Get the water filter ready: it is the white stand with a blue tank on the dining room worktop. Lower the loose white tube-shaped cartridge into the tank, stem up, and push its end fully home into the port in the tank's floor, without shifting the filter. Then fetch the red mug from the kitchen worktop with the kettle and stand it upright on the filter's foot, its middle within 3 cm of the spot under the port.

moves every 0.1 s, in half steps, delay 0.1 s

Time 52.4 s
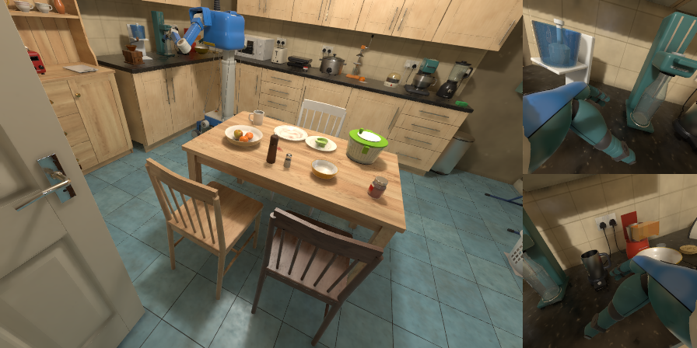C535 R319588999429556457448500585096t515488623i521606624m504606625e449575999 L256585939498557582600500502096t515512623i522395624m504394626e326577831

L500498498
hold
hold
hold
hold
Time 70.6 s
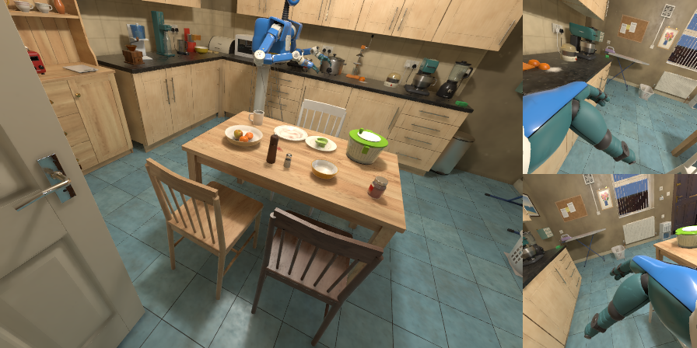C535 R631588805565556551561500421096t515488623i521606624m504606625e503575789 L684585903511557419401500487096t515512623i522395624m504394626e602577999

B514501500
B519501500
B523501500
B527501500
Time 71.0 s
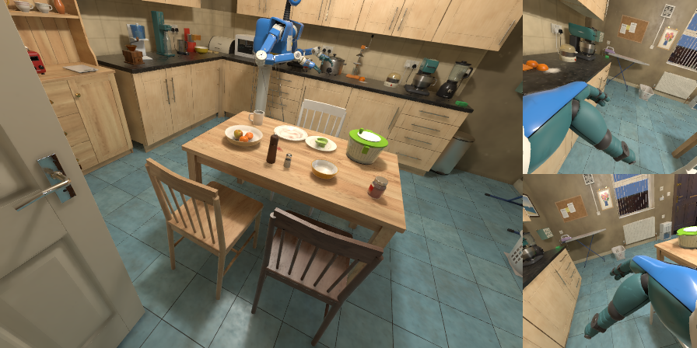C535 R636588803565556551561500421096t515488623i521606624m504606625e508575787 L689585901511557419401500487096t515512623i522395624m504394626e607577999

B531502499
B536502499
B540502500
B544501500
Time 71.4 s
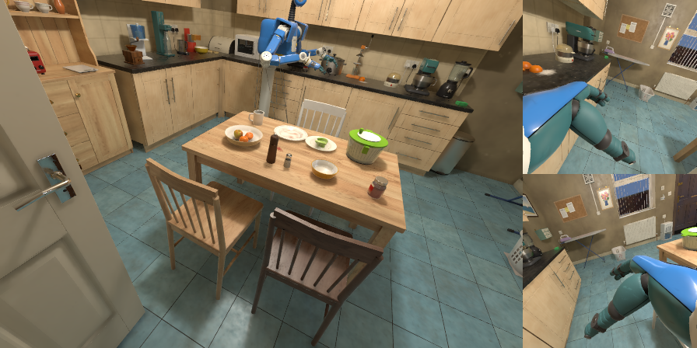C535 R648587798566556551561500421096t515488623i521606624m504606625e520575782 L701585896511557418401500487096t515512623i522395624m504394626e619577995

B548502500
B551502500
B554502499
B558502499
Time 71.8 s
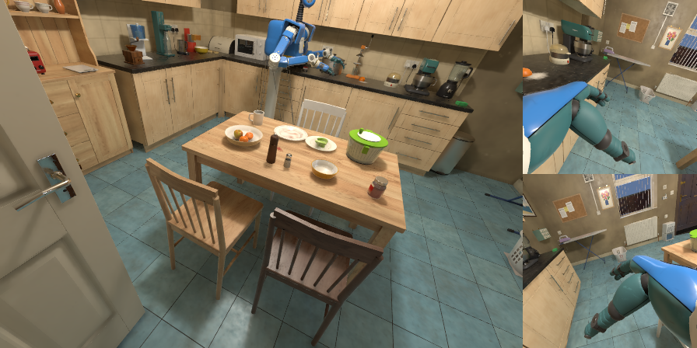C535 R667588790565556551561500421096t515488623i521606624m504606625e538575775 L720585889511557419401500487096t515512623i522395624m504394626e638577987

B561503500
B564503500
B566503500
B567503499
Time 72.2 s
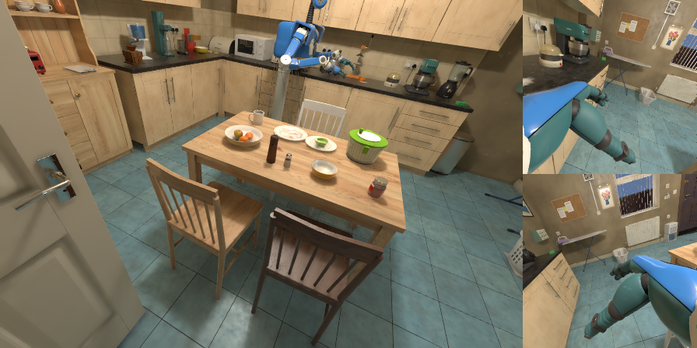C535 R690588781566556551561500421096t515488623i521606624m504606625e562575765 L743585879511557418401500487096t515512623i522395624m504394626e662577977

B570503499
B573503500
B575503500
B575504499
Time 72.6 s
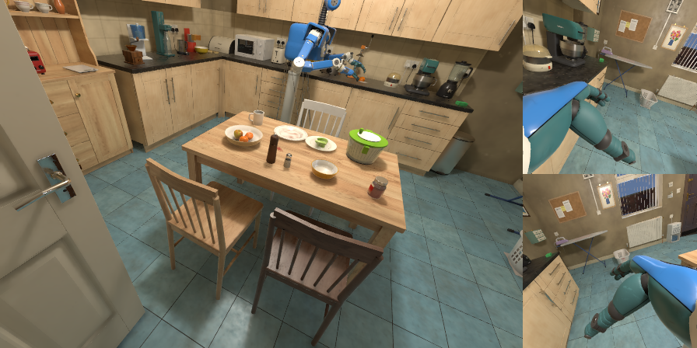C535 R717587770566556551561500421096t515488623i521606624m504606625e589575754 L771585868511557418401500487096t515512623i522395624m504394626e689577966

B575504499
B577503500
B577503500
B578503499
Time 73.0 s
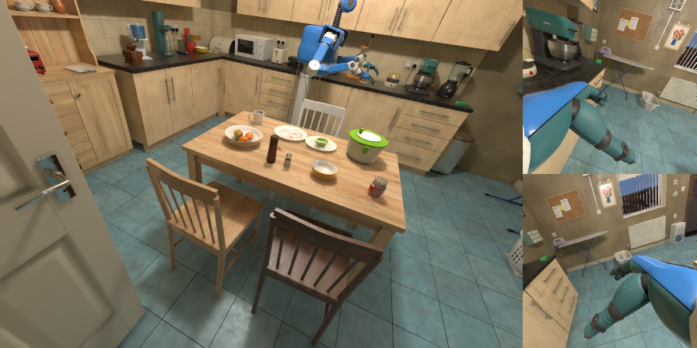C535 R748588757566556551561500421096t515488623i521606624m504606625e619575742 L801586855510557418401500487096t515512623i522395624m504394626e719577954

B576503499
B577503500
B577504500
B575504499
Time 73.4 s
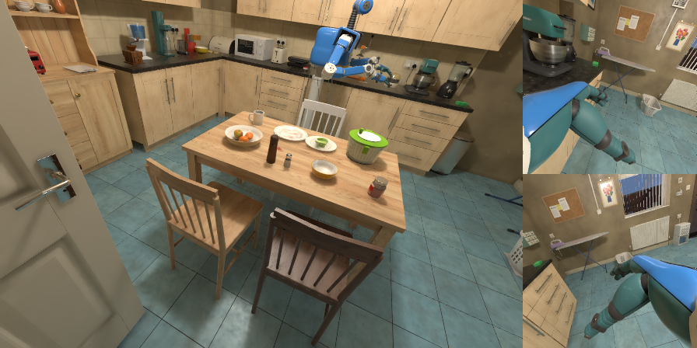C535 R778588744566556550561500421096t515488623i521606624m504606625e649575729 L832585842510557418401500487096t515512623i522395624m504394626e750577942

B574503499
B572503500
B570503500
B568503499
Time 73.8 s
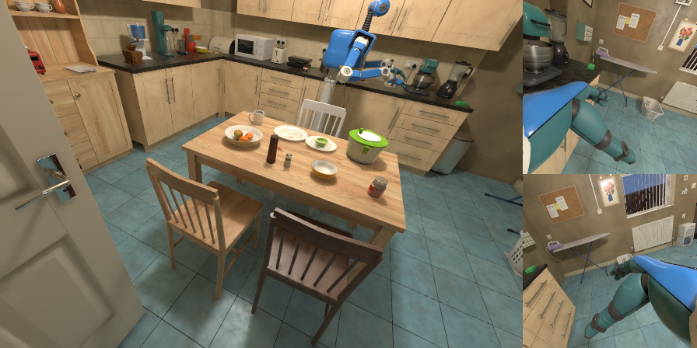C535 R807588733566556550561500421096t515488623i521606624m504606625e678575718 L861586830510557418401500487096t515512623i522395624m504394626e780577930

B567503499
B564503500
B562503500
B558502499
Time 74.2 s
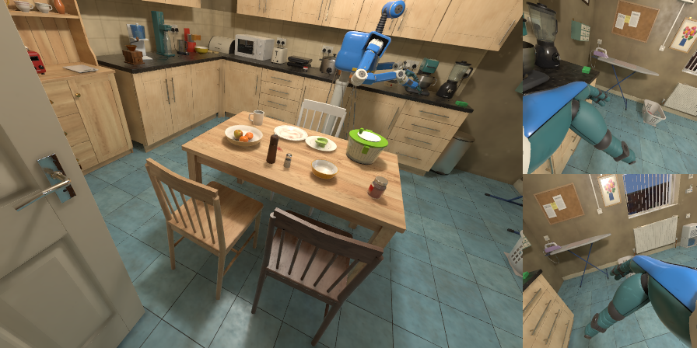C535 R833588722566556550561500420096t515488623i521606624m504606625e705575707 L887585819510557418401500488096t515512623i522395624m504394626e806577919

B555502499
B551502500
B548502500
B545502500
